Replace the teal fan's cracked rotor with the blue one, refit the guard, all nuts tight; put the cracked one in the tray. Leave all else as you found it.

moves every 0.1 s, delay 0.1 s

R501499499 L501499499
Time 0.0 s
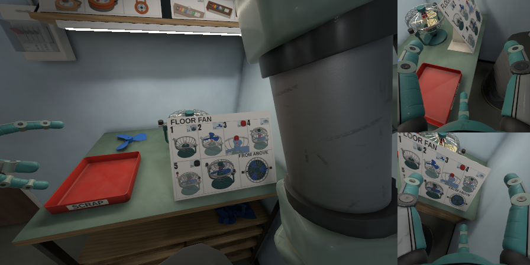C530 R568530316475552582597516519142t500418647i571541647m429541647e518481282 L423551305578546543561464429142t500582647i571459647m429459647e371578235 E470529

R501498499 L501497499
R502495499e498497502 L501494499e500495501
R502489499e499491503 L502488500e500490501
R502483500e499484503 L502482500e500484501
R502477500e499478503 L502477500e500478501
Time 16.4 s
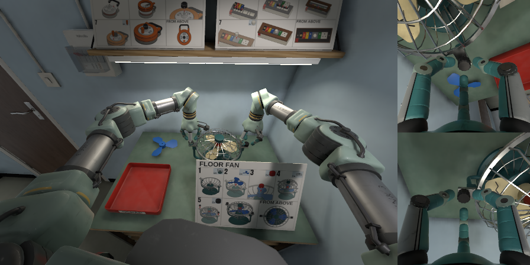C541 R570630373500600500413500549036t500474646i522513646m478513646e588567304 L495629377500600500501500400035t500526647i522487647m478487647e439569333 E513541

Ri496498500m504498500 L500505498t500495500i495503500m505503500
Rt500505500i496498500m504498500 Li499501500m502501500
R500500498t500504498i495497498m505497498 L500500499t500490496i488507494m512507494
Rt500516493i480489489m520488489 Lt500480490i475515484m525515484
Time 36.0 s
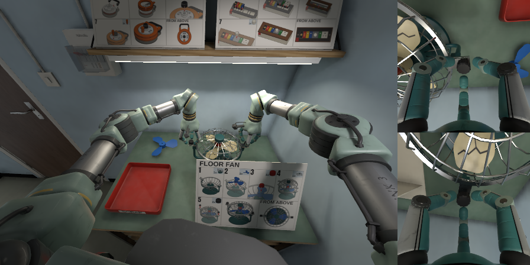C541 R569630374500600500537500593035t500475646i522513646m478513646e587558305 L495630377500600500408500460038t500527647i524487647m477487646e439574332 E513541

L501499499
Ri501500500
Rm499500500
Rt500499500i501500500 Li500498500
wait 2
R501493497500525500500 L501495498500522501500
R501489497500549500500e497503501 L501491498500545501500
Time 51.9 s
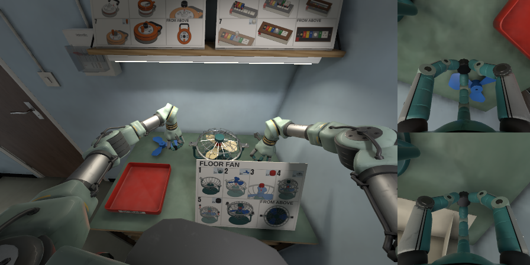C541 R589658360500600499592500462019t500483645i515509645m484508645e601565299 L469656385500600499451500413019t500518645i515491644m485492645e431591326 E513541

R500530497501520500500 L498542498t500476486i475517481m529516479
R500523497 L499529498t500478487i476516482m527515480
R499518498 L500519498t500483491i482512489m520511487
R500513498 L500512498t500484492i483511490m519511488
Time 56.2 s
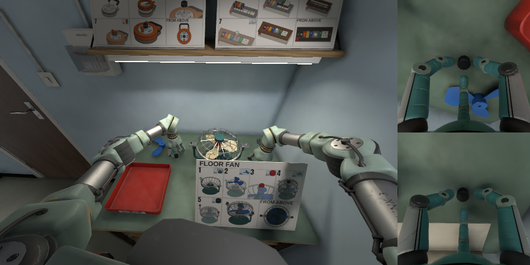C541 R589662360500600500584501446042t500471647i525514647m475514647e601568298 L469663385500600501447501415041t500528647i524486646m475486647e431594325 E513541

R507425495m497502500e518454491 L501446496510541500500
R500418497t500496500i504502500m496502500 L501445494512553502500
R491416500 L502444493514558503500
R477419504t500496500i504502500m496502500 L504445492515561506500
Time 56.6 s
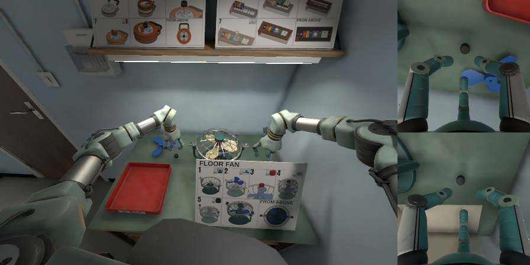C541 R590638360499600501584501446051t500467647i529517647m471517647e607551296 L469646385502599513413508452044t500530647i526485646m474485647e420586325 E513541

R464425507 L505446490516561508500
R449435511 L507447489517561510500
R439446514 L509447487517560512500
R430458516 L512449484517559515500
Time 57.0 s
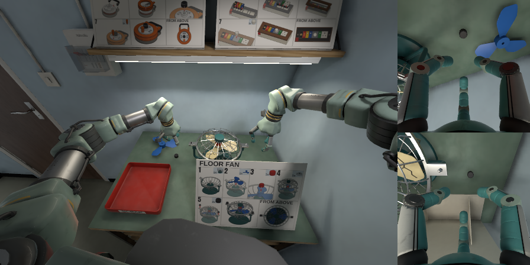C541 R577617364499600500584501446056t500464647i531518647m469518647e599539298 L472629383507596528401502517044t500530647i526485646m474485647e411576323 E513541

R424468518 L514450481518558518500
R420479518 L518453477519557520500
R419488518 L521455474520557522500
R425497517 L523457472520556524500
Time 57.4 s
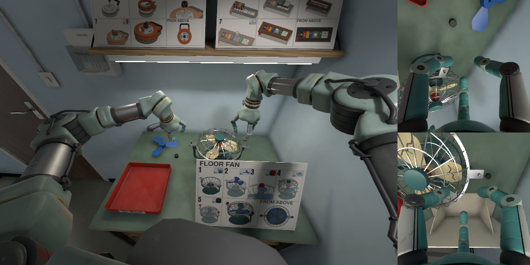C541 R552609370500600500584500446056t500464647i531518647m469518647e579537305 L477614377510590543433475569044t500530647i526485646m474485647e407565322 E513541

R434504514 L523460472520553525500
R451508510 L519466476517544523500
R467509506 L515474482514534519500
R483507502 L510483488509521513500
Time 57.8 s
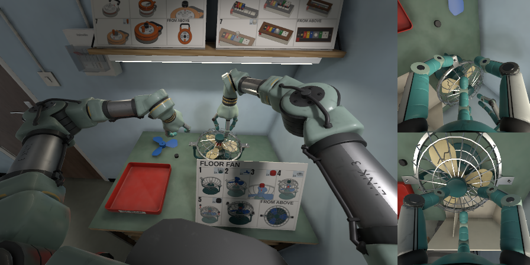C541 R535611375500600500584500446056t500464647i531518647m469518647e561543309 L483603370513583554484448584044t500530647i526485646m474485647e407556322 E513541

hold
hold
L501498498
L500498499500501500500
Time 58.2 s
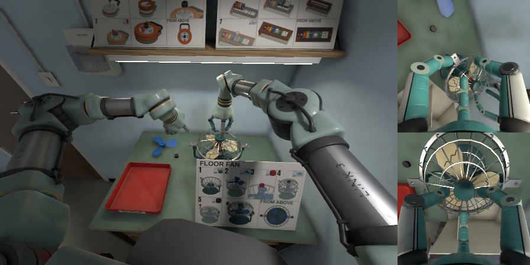C541 R532612376500600500584500446056t500464647i531518647m469518647e557545309 L484601369514582556495444583044t500530647i526485646m474485647e407554323 E513541

hold
hold
L501499498
hold
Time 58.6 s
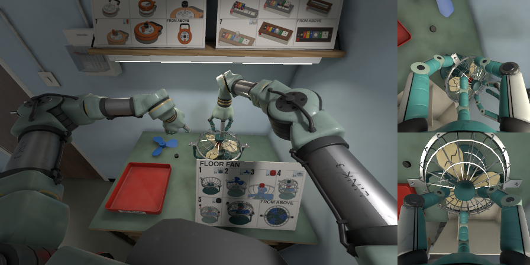C541 R532612376499600500584501446056t500464647i531518647m469518647e558545309 L484601369514582556495444583044t500530647i526485646m474485647e407554322 E513541

hold
R502499496 L502499498
R503499495 L502499498
hold
L502499498
hold
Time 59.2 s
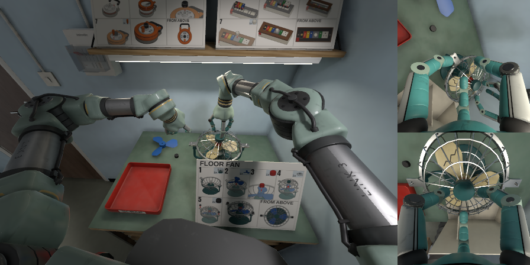C541 R533612375500600500584500446056t500464647i531518647m469518647e559545309 L485601369514582556495444583044t500530647i526485646m474485647e407554322 E513541

hold
L501499499
hold
R501500496
R501505496
R502511496500500499500
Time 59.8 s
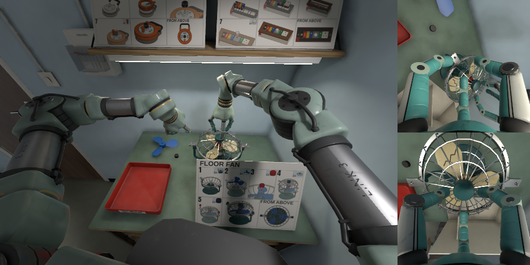C541 R533612375500600500584501446056t500464647i531518647m469518647e559545309 L485601369514582556495444583044t500530647i526485646m474485647e408554323 E513541

R502517496
R501520497
R501520497
R501517497t500506500i495497500m505497500
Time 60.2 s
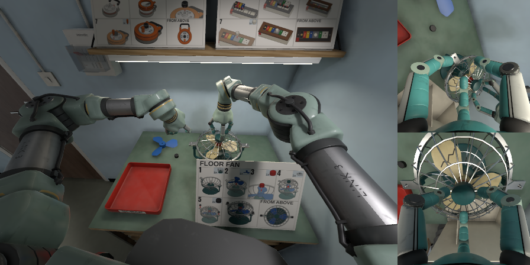C541 R533618375500600500584500446056t500464647i531518647m469518647e558549309 L485601369514582556495444583044t500530647i526485646m474485647e408554323 E513541

R501511496
R501506496i495497500m505497500
Rt500506498i493496498m507496498
Rt500502500i499499500m502499500
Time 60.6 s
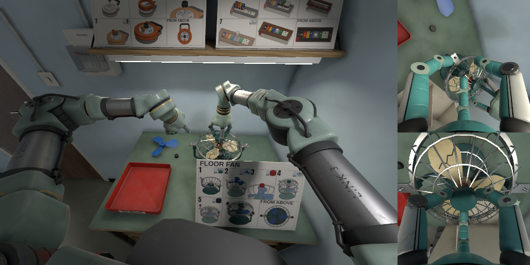C541 R533621375500600500584500446045t500470647i526515647m474515647e558550310 L485601369514582556495444583044t500530647i526485646m474485647e408554323 E513541

Ri499499500
hold
Rt500502499
Rm502499499
Ri498499499
R501494497t500503499
R501489497m503498499
R501481497
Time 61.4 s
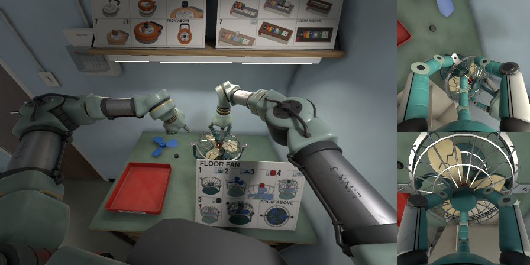C541 R533621375500600500584500446045t500470647i526515647m473515647e558550310 L485601369514582556495444583044t500530647i526485646m474485647e408554323 E513541

R501476496i498498499
R501477496i499499500
R502480495t500499500m499500500 L501498499500501501500
R503481494501499498500m499501501 L505497503500506505500
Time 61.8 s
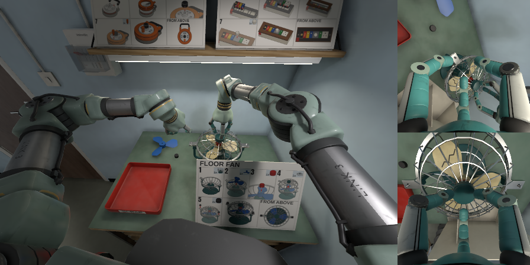C541 R533614375500600500584500446041t500472646i525514646m476514646e558546309 L485601369514582556495444583044t500530647i526485646m474485647e408554323 E513541

R505479491501498495500t500499501 L510496510500514510500
R510468485502497490500i501501500 L515496522500527519500
R517455479503497487500 L519495534500539526500
R524441473502497485500 L520496542500548530500
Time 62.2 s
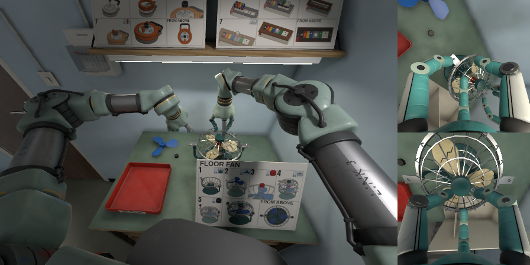C541 R535605372509600502585494448043t500471647i525515646m475515647e561537307 L488601375513584552524446581044t500530647i526485646m474485647e413551325 E513541

R531432468501498485500 L521497545501553531500
R535428464499499487500 L522498545502555531500
R536428462497500490500 L525499544504557531500
R536432462495500494500 L529501541504557530500
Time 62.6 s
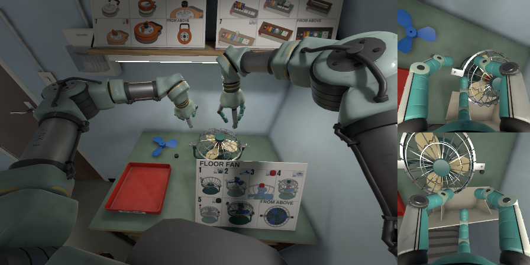C541 R545584363523597503585481450043t500471647i526515646m475515647e567517299 L495601389512588546579464549044t500530647i526485646m474485647e425545329 E513541

R535436463493500498500 L535503535503558529500
R533440465492498502500 L541506522502559527500
R531443467491497505500 L545507507501559526500
R528447470492495509500e521480481 L545509491500560525500
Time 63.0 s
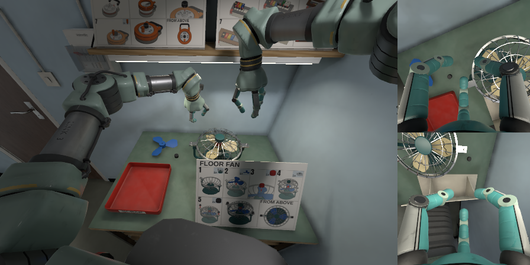C541 R555565352523597496585478453043t500471647i526515646m475515647e573504290 L507603398512591539599492489044t500530647i526485646m474485647e443543333 E513541

R524450473493493511500e522485483 L543511478499560524500
R519454476494490514500 L539512470496561523500
R515459480496488515500 L535513465494562522500
R511463484499485516500 L533515463491563521500
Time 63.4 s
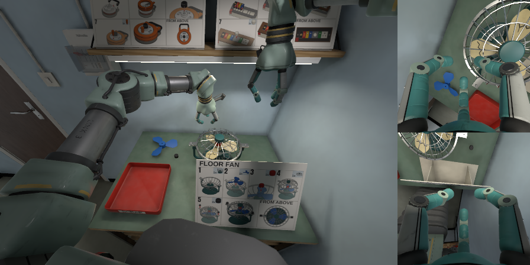C541 R562550345510599491592487463043t500471647i526515646m475515647e581499284 L519608390510595529571513430044t500530647i526485646m474485647e455542333 E513541

R506467488501482516500 L531518463489563519500
R502470491504480516500 L530521464486563517500
R497474494506478515500 L527523468485560514500
R493477495508477513500 L522522476487550510500
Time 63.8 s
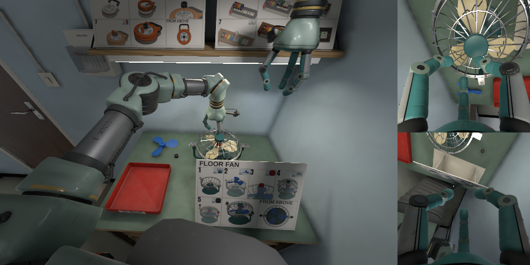C541 R562540342494600495598504482043t500471647i526515646m475515647e587497279 L529614379504599510508510401044t500530647i526485646m474485647e469544332 E513541

R488480496510476511500 L516518484490537506500
R484482497511475510500 L509511491494522503500
R480483498512476508500 L503505495
R479485498512478506500
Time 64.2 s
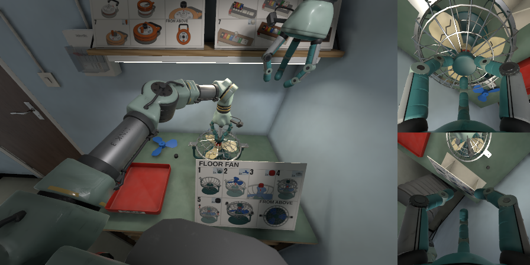C541 R558535342483599503598516510043t500471647i526515646m475515647e591497276 L533619375500600500476500403044t500530647i526485646m474485647e478548330 E513541

R480488498512481505500
R485491498509485503500
R490494498506490502500
R494496499504494501500
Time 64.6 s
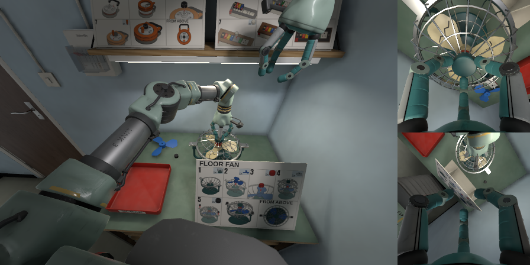C541 R553531342478597510594518530043t500471647i526515646m475515647e594496275 L533619375500600500475500403044t500530647i526485646m474485646e479549330 E513541

R496498499502497501500 Lm501500500
hold
hold
R499499498
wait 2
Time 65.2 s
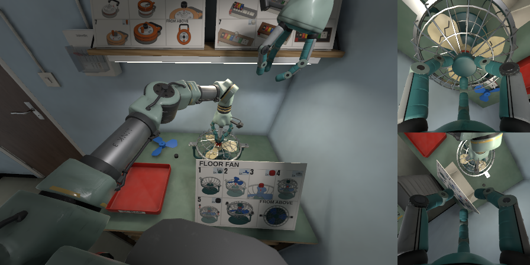C541 R552531342477597511593518532043t500471647i526515646m475515647e594497275 L533619375500600500475500403044t500530647i526485646m474485646e479549330 E513541

hold
R498499499
R497499500
hold
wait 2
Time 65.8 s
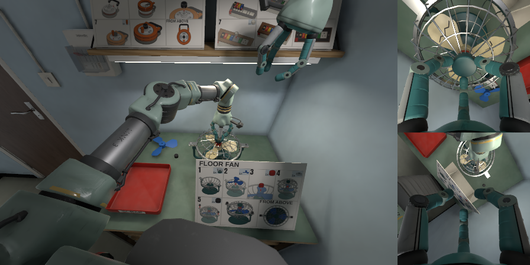C541 R552531342477597511593518532043t500471647i526515646m475515647e594497275 L533619375500600500475500403044t500530647i526485646m474485646e479549330 E513541

hold
R498506499499502500500 L499492498
R497514500499504499500t500499500m499500500 L498484499
R496530502497507498500 L492468501503500499500
R494545504496511498500t500498500i501501500m498501500 L482455504508500498500
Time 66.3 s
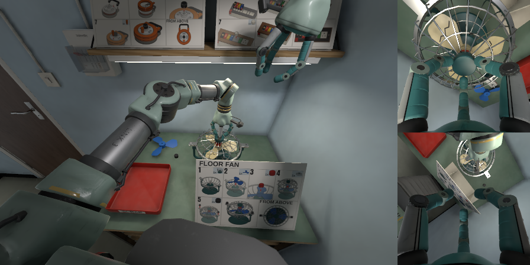C541 R551534343478597511594518530043t500471647i526515646m475515647e595498276 L533617376500600500475500403043t500530647i526485646m474485646e478546330 E513541

R492561507495514497500 L462449506513500496500
R490570509495517496500t500498500i502501500m498501500 L443453506516500495500
R487572511495518496500e497529526 L431465497517500494500m499500500
R486570513495518496500i501500500m500500499e492529527 L428477486517500494500
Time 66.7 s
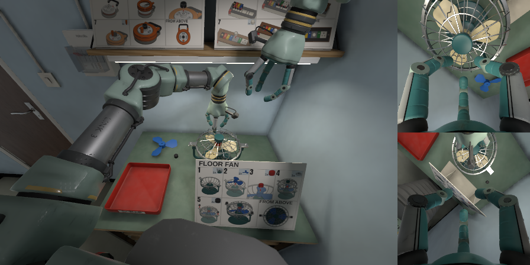C541 R550553346483598508598516514047t500469647i527516647m473516647e596506282 L521603378504599514475514404043t500530647i526485646m475485646e455533331 E513541

R484568515495517496500t500498500i502501500m499501500 L432488471516500495500
R484567517496517496500 L440495456516501495500e414493482
R483567520496518496500t500498500i502501500m498502500 L448501445516501495500
R481568526496519496500m498501500 L456505439517501495500
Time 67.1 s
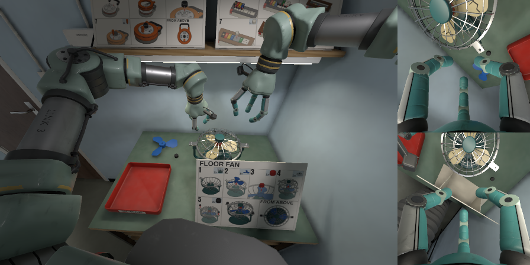C541 R546575351489599505599512494051t500467647i529517647m472516647e593515291 L500599371509594532477533409044t500530647i526485646m474485647e427529326 E513541

R479568531496519495500t500498500i502501500m498501500 L465508442517500494500
R476567538497519495500 L474508454516500495500
R476563541497519495500t500498500m498501500 L482506468512500495500
R477555542498518495500 L490503482508500497500
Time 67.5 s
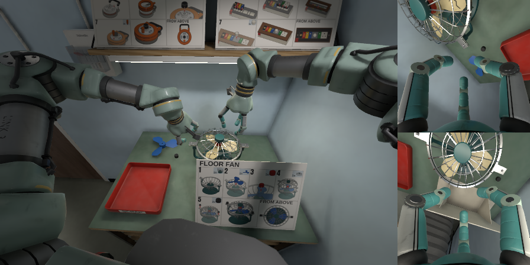C541 R539596362495600502596506473055t500465647i531518647m470517647e578529303 L489601355515586549479551417044t500530647i526485646m474485647e413530321 E513541

R480545538498516496500
R485532529499512497500
R491520519500508498500
R495510509
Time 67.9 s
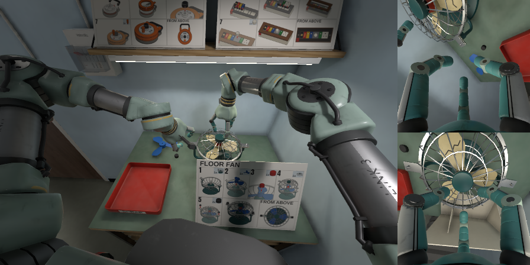C541 R533611374499600499591500457056t500464647i531518647m469518647e560544309 L487602352517583553480556419044t500530647i526485646m474485647e411531319 E513541

hold
R500500498
hold
hold
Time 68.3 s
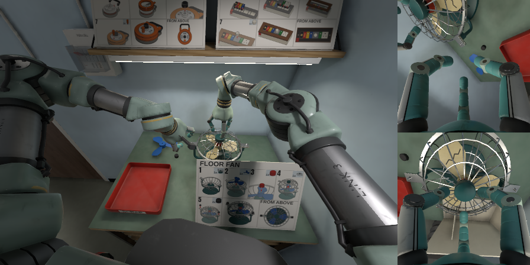C541 R532613376500600500589500455057t500464647i531518647m469518647e557546309 L487602352516583553480556419044t500530647i526485646m474485647e411531320 E513541

hold
hold
R502499495
R503498495 L500498499
R503498495
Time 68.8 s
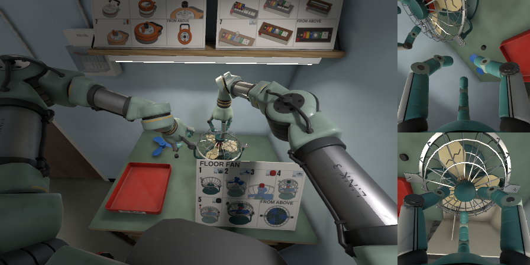C541 R532613376500600500589500455057t500464647i531518647m469518647e557546309 L487602352516583553480556419044t500530647i526485646m474485647e411531320 E513541

hold
hold
hold
R502504497
R503510497
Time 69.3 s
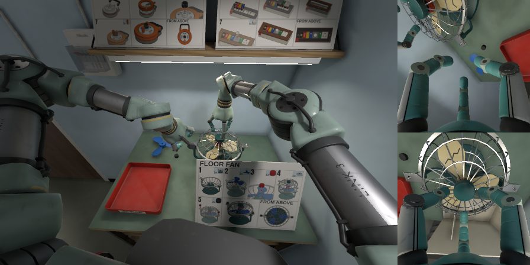C541 R532613376500600500589500455057t500464647i531518647m469518647e558546309 L487602353516583553480556419044t500530647i526485646m474485647e411531320 E513541

R503517497
R502520497
R502519496
R501517496t500505500i496498500m504498500
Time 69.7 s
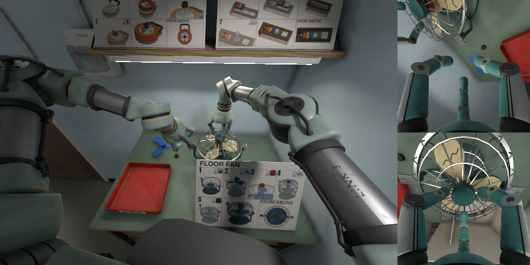C541 R533619376500600500589500455057t500464647i531518647m469518647e558549310 L487602353516583553480556419044t500530647i526485646m474485647e411531320 E513541

R501512496t500506500m505497500
Rt500506500i496497500
Rt500505500i496497500m505497500
R501501497t500511496i487492495m513492495
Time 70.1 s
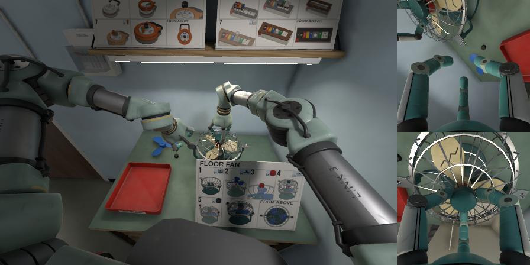C541 R533622376500600500589500455047t500469647i527516647m473516647e558551310 L487602353516583553480556419044t500530647i526485646m474485647e411531320 E513541

Rt500525488i470483483m530483483
Rt500533482i462478473m538478473
Rt500529485i466480478m534480478
Rt500528486
R502499497m533480479
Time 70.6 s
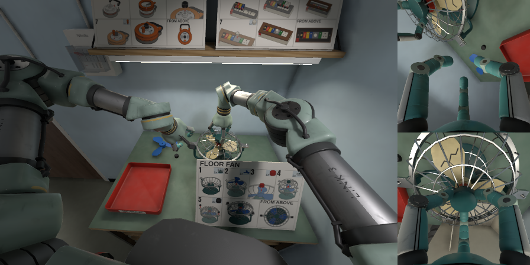C541 R533622376500600500589500455041t500472646i525514645m476515646e558551310 L487602353516583553480556419044t500530647i526485646m474485647e411531320 E513541

R502494497
R502489496
R502482496
R502476496
R501471496
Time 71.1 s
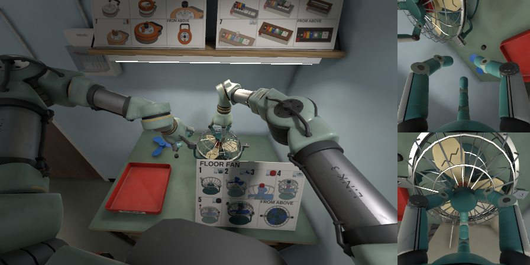C541 R533618375500600500589500455041t500472646i525514645m475515646e559549309 L487602352516583553480556419044t500530647i526485646m474485647e411531319 E513541

R502467495 L501498498
R503457492501499499500 L503494501498500501500
R505446487500497499500t500527487 L505490507496500501500
R509435479500496500500i467481480 L507483520493501503500
